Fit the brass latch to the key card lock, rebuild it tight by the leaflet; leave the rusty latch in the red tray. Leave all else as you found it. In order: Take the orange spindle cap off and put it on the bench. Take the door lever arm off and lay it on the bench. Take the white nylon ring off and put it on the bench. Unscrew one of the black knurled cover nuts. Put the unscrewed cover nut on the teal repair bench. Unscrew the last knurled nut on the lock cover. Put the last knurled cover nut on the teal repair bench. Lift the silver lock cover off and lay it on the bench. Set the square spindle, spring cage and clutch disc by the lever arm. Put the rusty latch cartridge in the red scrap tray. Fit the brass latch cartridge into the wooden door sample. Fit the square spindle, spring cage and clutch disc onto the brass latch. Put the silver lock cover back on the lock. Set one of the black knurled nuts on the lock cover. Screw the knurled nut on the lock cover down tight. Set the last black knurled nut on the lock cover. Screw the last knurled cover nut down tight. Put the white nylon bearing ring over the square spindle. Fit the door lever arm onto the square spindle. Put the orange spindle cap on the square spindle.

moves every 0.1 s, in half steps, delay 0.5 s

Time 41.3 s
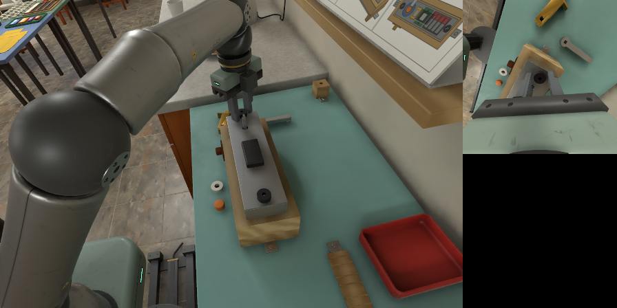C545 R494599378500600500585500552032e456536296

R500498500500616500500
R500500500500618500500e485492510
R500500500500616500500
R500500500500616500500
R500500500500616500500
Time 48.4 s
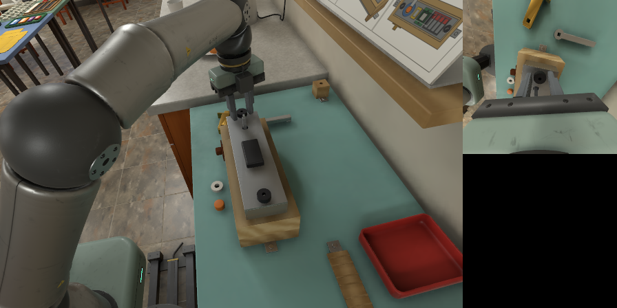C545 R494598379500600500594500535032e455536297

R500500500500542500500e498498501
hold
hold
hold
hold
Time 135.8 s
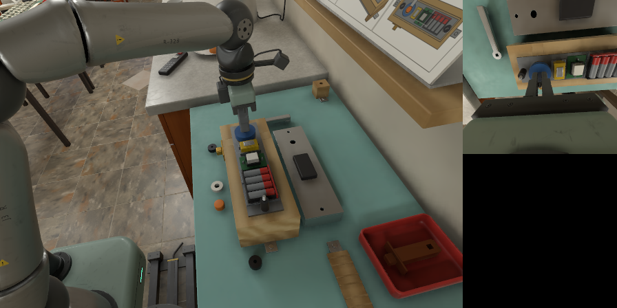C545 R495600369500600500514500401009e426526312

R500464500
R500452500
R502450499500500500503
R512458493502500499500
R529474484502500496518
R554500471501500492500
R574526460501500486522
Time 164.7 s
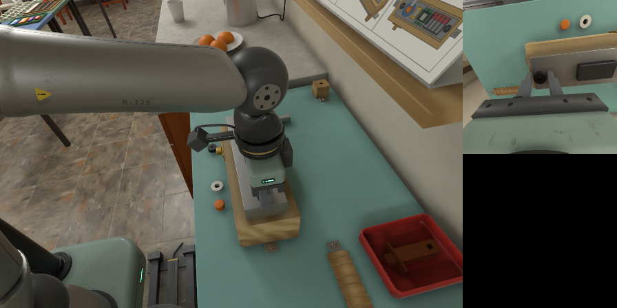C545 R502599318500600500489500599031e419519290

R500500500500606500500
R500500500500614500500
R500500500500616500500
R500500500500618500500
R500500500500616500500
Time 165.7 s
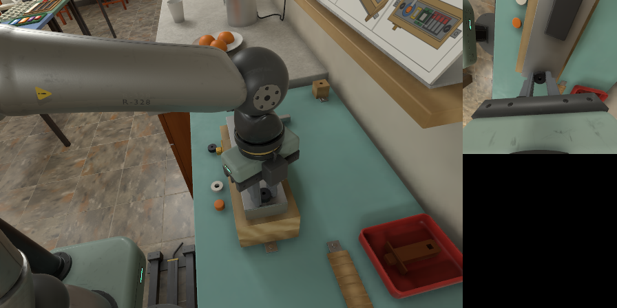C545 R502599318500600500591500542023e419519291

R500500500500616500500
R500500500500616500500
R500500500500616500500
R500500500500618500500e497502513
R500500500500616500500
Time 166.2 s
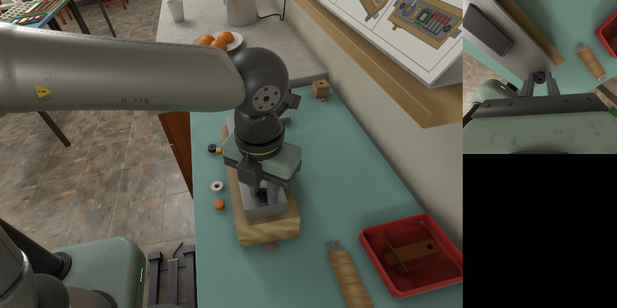C545 R502599318500600500578500438023e418519293

R500500500500616500500
R500500500500616500500
R500500500500616500500
R500500500500618500500
R500500500500618500500e497504518
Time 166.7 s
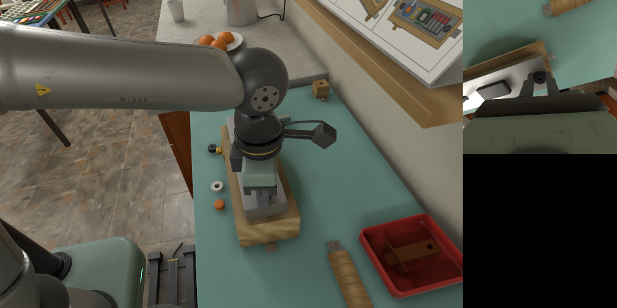C545 R502599318500600500479500402023e418519294

R500500500500616500500
R500500500500616500500
R500500500500616500500
R500500500500616500500e495504525
R500500500500590500500
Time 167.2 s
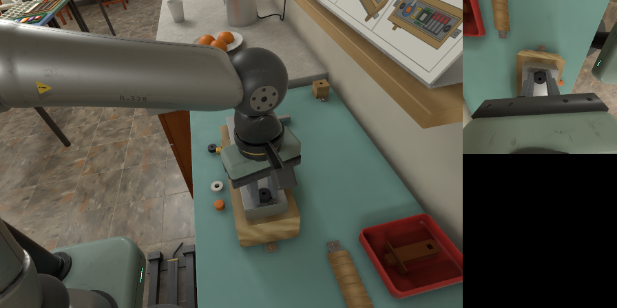C545 R502599318500600500403500475023e417519296

R500500500500542500500
hold
hold
R500500500500500500510
R500500500500500500509
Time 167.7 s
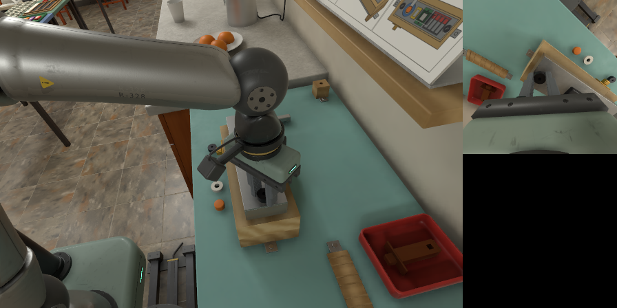C545 R502599318500600500433500574023e416520302

R500500500500492500500
R500500500500450500500
R500500500500406500500
R500500500500388500500
R500500500500384500500
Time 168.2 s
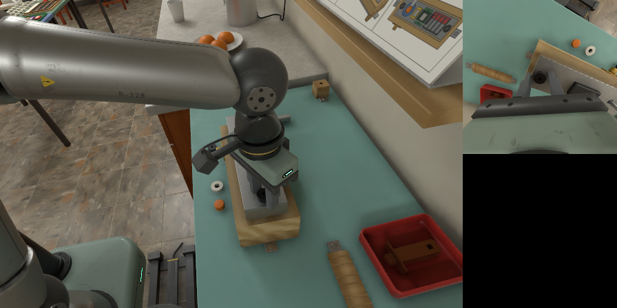C545 R502599318500600500441500580033e415521303

R500500500500384500500
R500500500500384500500
R500500500500384500500
R500500500500384500500
R500500500498384501500
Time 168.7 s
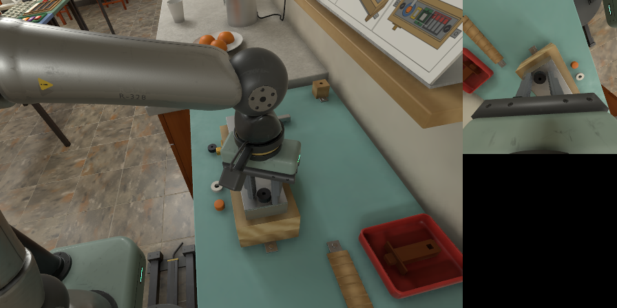C545 R502599318500600500403500524032e416520299

R500500500498384501500
R500500500500384500500
R500500500500384500500e500500500
R500500500500382500500
R500500500500382500500
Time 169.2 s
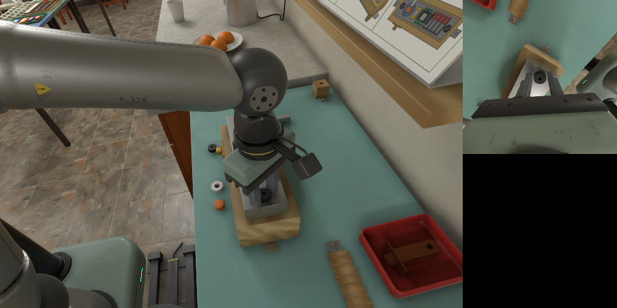C545 R502599318500600500435500424032e417519295

R500500497500384500500
R500500500500384500500
R500500503500384500500
R500500500500384500500
R500500500500384500500
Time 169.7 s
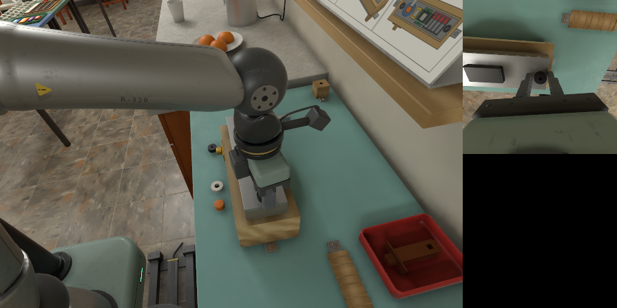C545 R502599318500600500540500408032e418519294

R500500500500384500500
R500500500500384500500
R500500500499384498500
R500500500499384498500
R500500500500382500500
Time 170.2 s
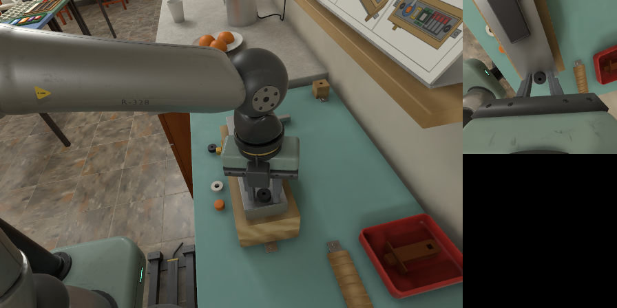C545 R502599318500600501600500494032e418519292

R500500500500382500500
R500500500500392500500
R500500500500434500500
R500500500500478500500
hold
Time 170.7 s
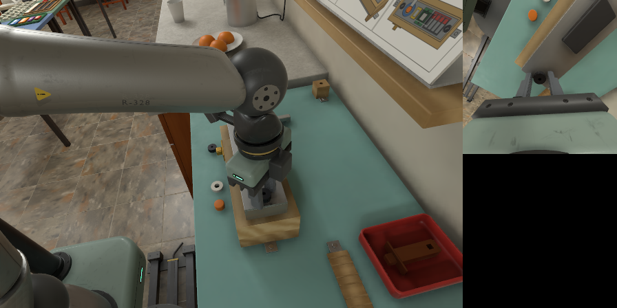C545 R502599318500600500550500587032e419519290

R500500500500500500500
hold
R500500500500500500481
hold
hold
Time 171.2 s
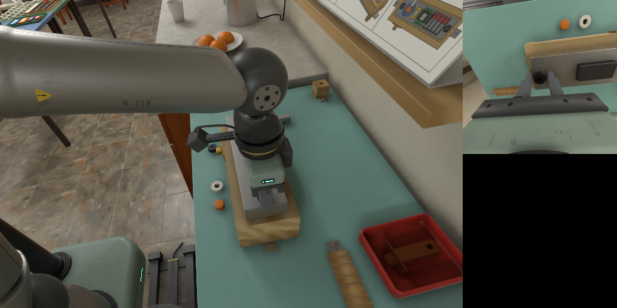C545 R502599318500600500489500599032e419519289

hold
R500500500500508500500e499500508
R500500500500550500500
R500500500500594500500
R500500500500612500500
R500500500500616500500
R500500500500616500500
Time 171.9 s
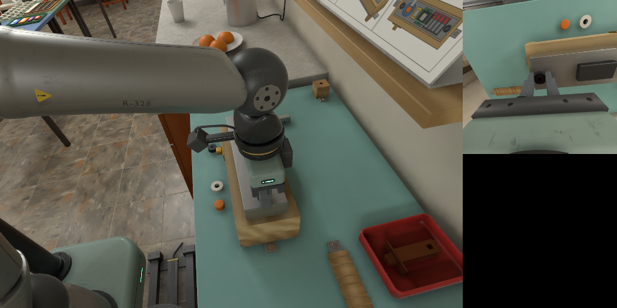C545 R502599318500600500489500599022e419519289

R500500500500616500500
R500500500500616500500
R500500500500616500500
R500500500500618500500
R500500500500618500500e496502511
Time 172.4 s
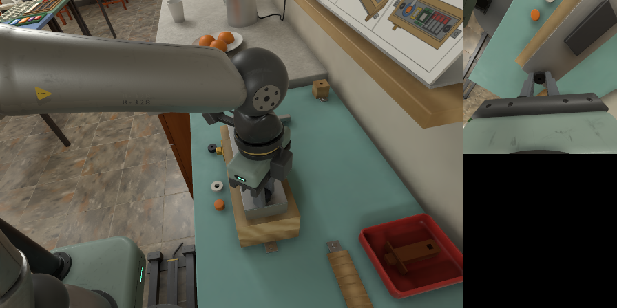C545 R502599318500600500564500577022e419519291

R500500500500616500500
R500500500500616500500
R500500500500616500500
R500500500500616500500
R500500500500616500500
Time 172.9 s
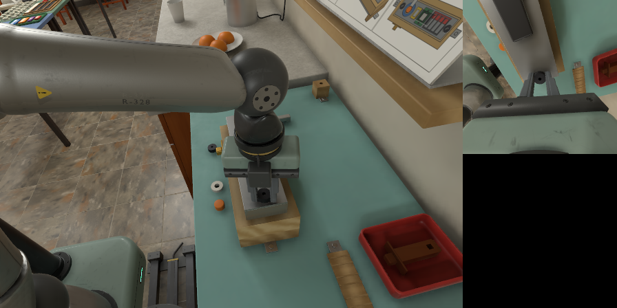C545 R502599318500600500597500477022e419519291

R500500500500618500500
R500500500500618500500e496502514
R500500500500616500500
R500500500500616500500
R500500500500616500500
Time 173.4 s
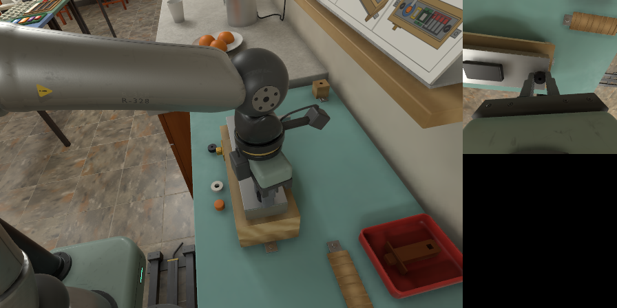C545 R502599318500600500523500403022e418519293

R500500500500616500500
R500500500500618500500
R500500500500618500500e495504519
R500500500500616500500
R500500500500616500500
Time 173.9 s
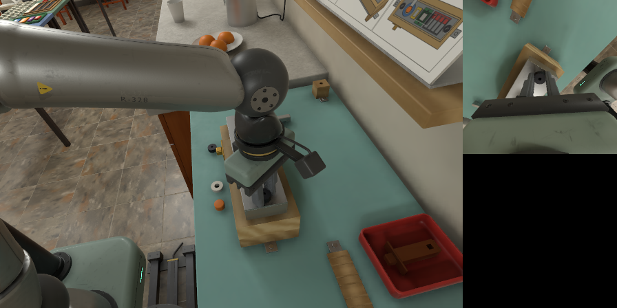C545 R502599318500600500417500445022e417519296

R500500500500608500500
R500500500500568500500
hold
hold
hold
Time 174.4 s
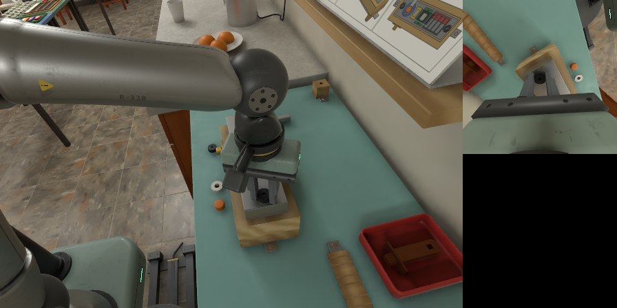C545 R502599318500600500408500540022e416520300

R500500500500500500510
hold
hold
hold
R500500500500476500500
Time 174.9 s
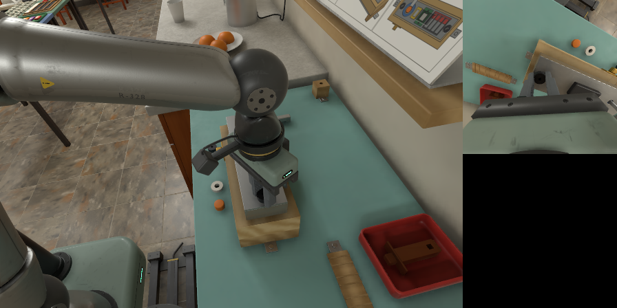C545 R502599318500600500441500580022e416521302

R500500500500432500500
R500500500500402500500
R500500500500392500500
R500500500500392500500
R500500500500392500500
R500500500500392500500
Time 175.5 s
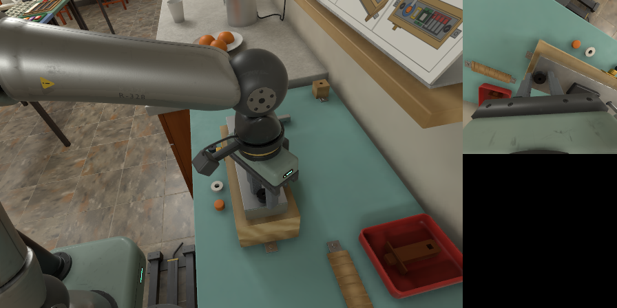C545 R502599318500600500435500576032e416520302

R500500500500392500500
R500500500500392500500
R500500500500392500500e503500500
R500500500500392500500
R500500503498392501500
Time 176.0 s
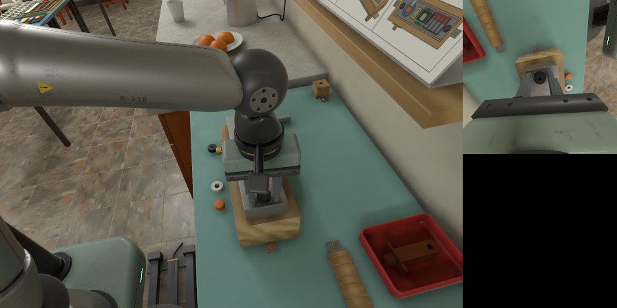C545 R502599318500600500401500488032e417520297

R500500500498392501500
R500500500500392500500
R500500497500392500500
R502500499500392500500
R501500502500394500500
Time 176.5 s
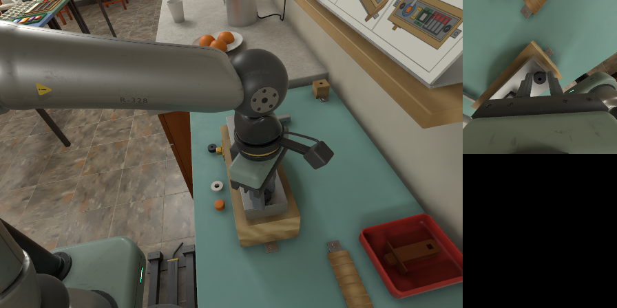C545 R502599318500600500459500409032e417519295

R498498501500392500500
R498500501500416500500
R500500500500460500500
hold
hold
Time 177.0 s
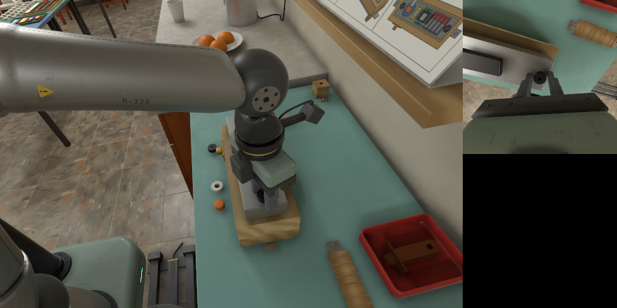C545 R503599318500600500557500418032e418519293

hold
R500500500500500500482
hold
hold
hold
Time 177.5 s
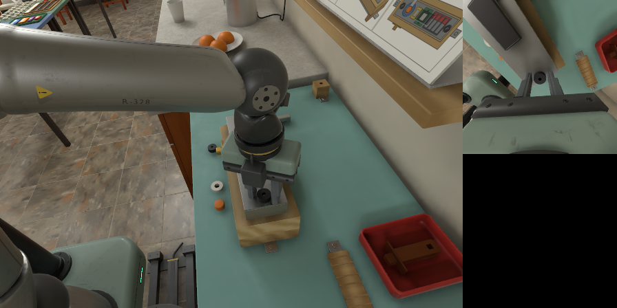C545 R502599318500600500593500464032e419519292

R500500500500524500500
R500500500500566500500
R500500500500594500500
R500500500500602500500e496500511
R500500500500604500500
R500500500500604500500
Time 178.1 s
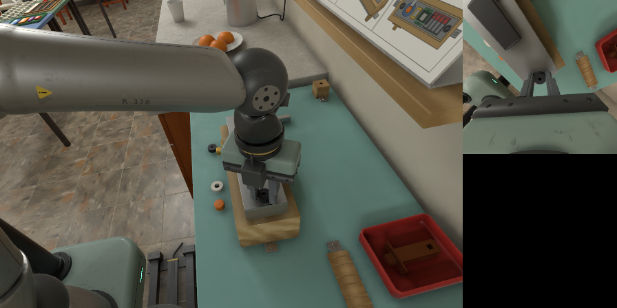C545 R503599318500600500593500464023e419519292

R500500500500604500500
R500500500500604500500
R500500500500604500500
R498500501500602500500
R498500501500602500500e495502512
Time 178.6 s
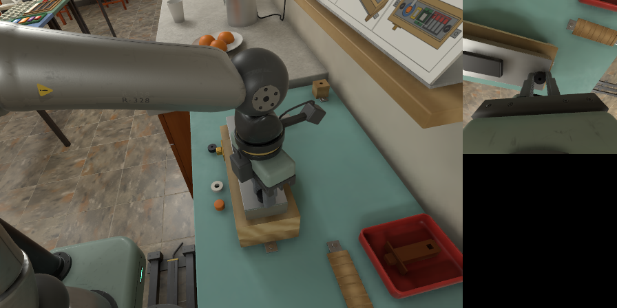C545 R503599318500600500527500404023e418519294

R498500501500604500500
R498500501500604500500
R498500501500604500500
R498500501500582500500
R500500500500540500500
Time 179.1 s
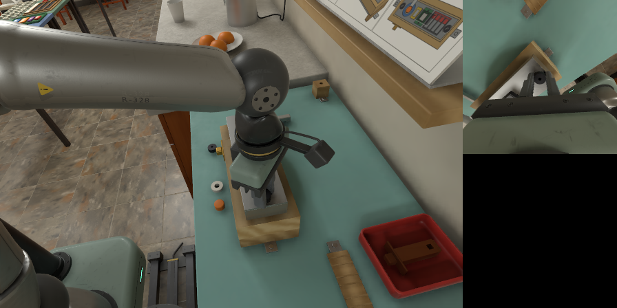C545 R503599318500600500435500424023e418519296

R500500500
hold
hold
R500500500500534500500
R500500500500560500500
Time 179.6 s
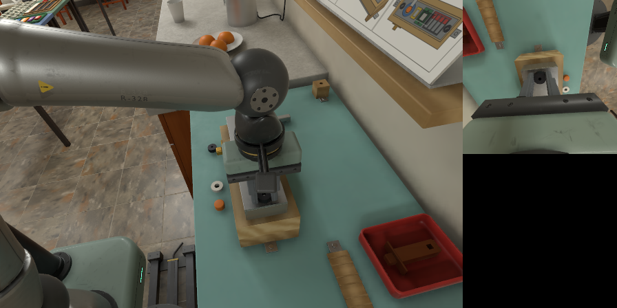C545 R502599318500600500400500494024e417520297

R500500500500542500500
R500500500500514500500
hold
hold
R500500500500500500510
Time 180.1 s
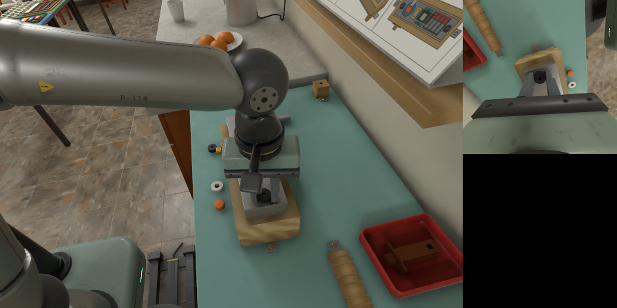C545 R502599318500600500401500515024e417520298

hold
hold
hold
hold
hold
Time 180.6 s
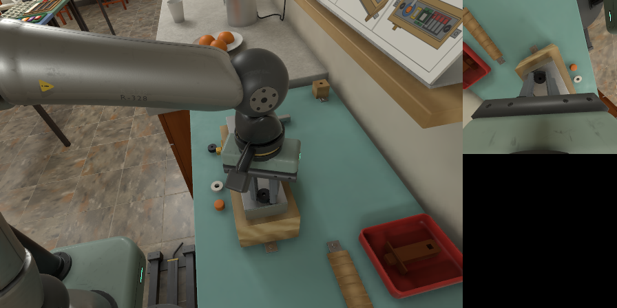C545 R502599318500600500404500527033e417520298

R500484500
R498470501
R490468516500496500500
R480474539500488500500
R465480568500466500500
R453486588500442500503
R448492597500426500500
R447500600500416500500e488504523
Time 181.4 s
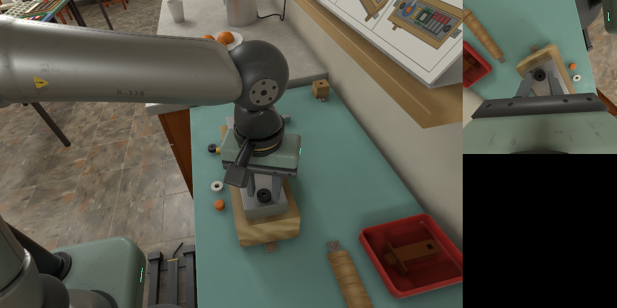C545 R502596318500600500404500527033e416519297

R447510600500408500500
R447516600500404500500
R449524596500402500500
R449534596500404500503
R453546591501408502500
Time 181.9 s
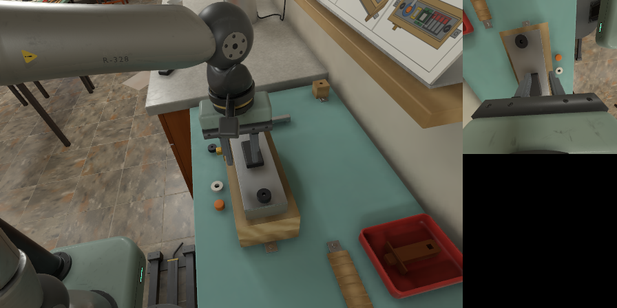C545 R493591337500600500401500487036e413519296

R456560582501412502500
R465576568500422500500
R474584550500436500500
R486572527500462500500
R495552509500484500500
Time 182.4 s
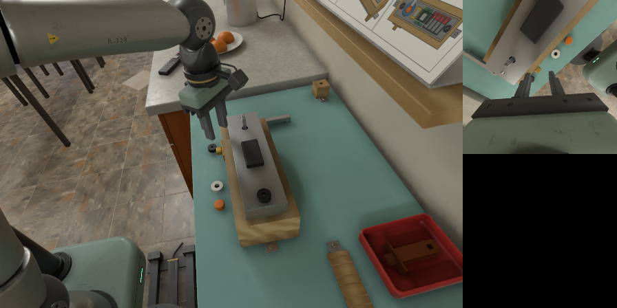C545 R478597365501600500450500414039e412521306

R500528503
hold
hold
hold
R500518500
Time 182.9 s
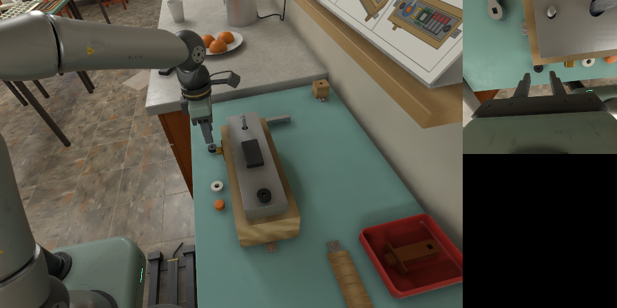C545 R470616381500600499512499401039e414526318

R500536500503500500500e499506514
R500540500
R500532500500500500500
R500520500
R500508500
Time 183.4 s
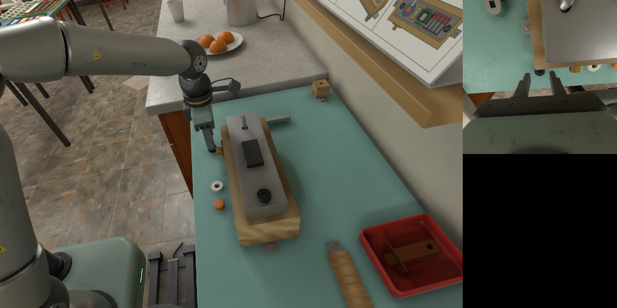C545 R470620381500600500514500401039e414527319

hold
hold
R500500500500500500461
hold
hold
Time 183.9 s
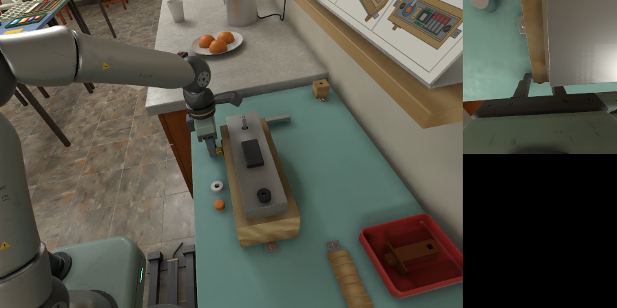C545 R470628381500600500514500401039e415528322

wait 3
R500492500
R500478500500496500500
R500446500500476500500
R501418502500452500500
R504406499500424500500
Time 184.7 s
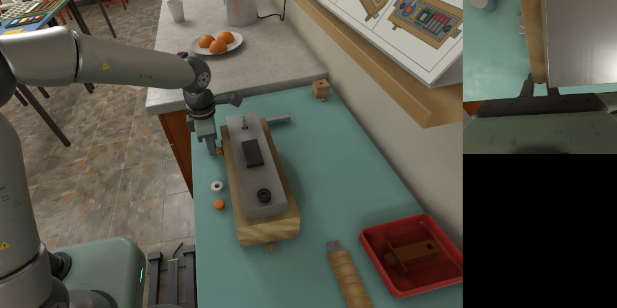C545 R470628381500600500514500401022e415528322

R504408499500404500500
R504416499500396500500
R507422499500394500500
R510426500498392501500
R510430500498392501500
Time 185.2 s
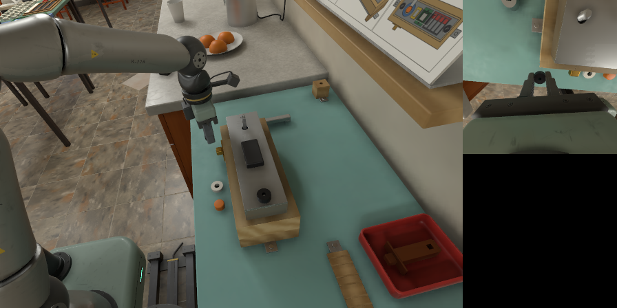C545 R470615381500600500539500408022e414526318

R513432500500394500500e506500498
R516432497502394499500
R520436499500392500500
R529440497500394500500
R539452497500396500500
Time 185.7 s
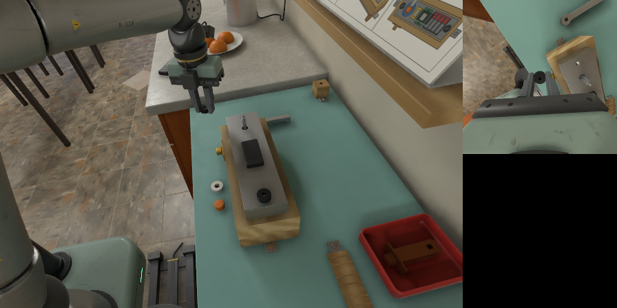C545 R472592381499600500599501483022e417523310

R547468495500398500500
R555502494500400500500
R555536494500398500500
R547566495502396499500
R536582496502398499500e520508502
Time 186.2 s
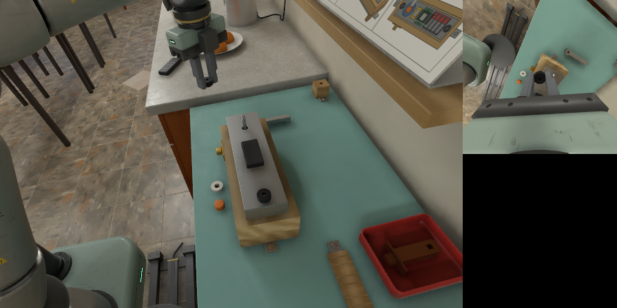C545 R479573380500600500559500581022e423525311

R523582497500422500500e511506504
R513574500500452500500
R504548499502478499500
R500522500
hold
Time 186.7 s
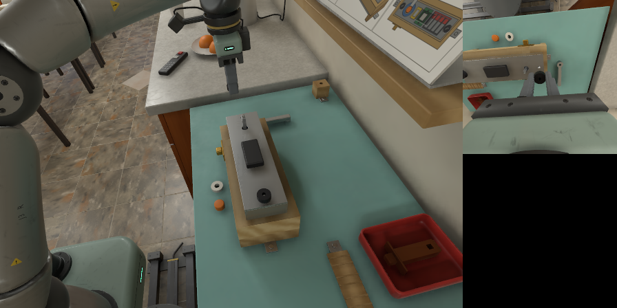C545 R492585379500600500467500594022e431528312

R500502500
R500500500
hold
R500500500
R500510500
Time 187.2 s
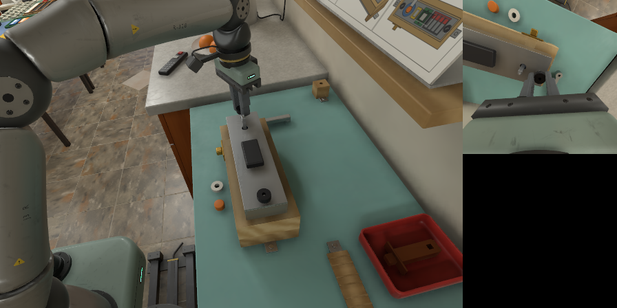C545 R494596378500600500447500585022e433528313

R500518500
R500512500
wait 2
R500500500500548500500
R500500500500598500500
R500500500500616500500
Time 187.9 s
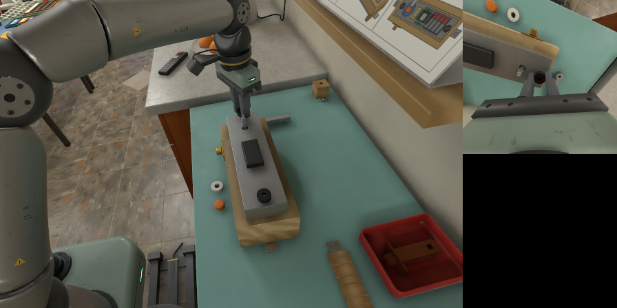C545 R494598379500600500447500585022e433529313

R502500499500616500500
R500500497500616500500
R499500498500616500500e484502515
R499500498500616500500
R499500498500616500500
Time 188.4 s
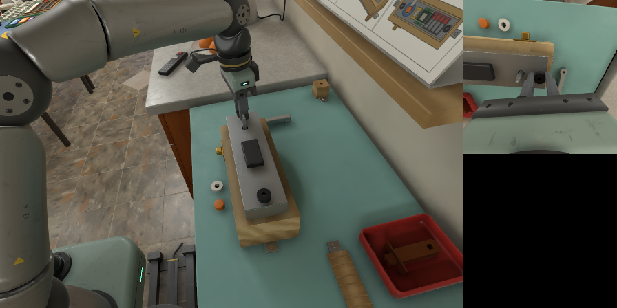C545 R494598378500600500492500600022e431529314

R499500498500616500500
R499500498500616500500
R499500498500616500500e483502517
R499500498500616500500
R499500498500618500500
